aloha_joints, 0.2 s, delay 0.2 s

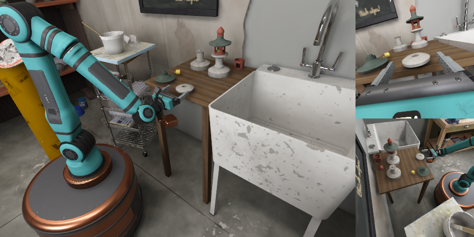R joints 51 -3 143 120 75 34, 533 -286 868, 99 11 10, 11 -99 0, 110. Camera -43 -983 1326, 52 64 -57, 74 -67 -7
[0.889, -0.060, 2.501, 2.091, 1.302, 0.591, 1.00]

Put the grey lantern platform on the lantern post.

[0.871, -0.050, 2.495, 2.107, 1.294, 0.583, 1.00]
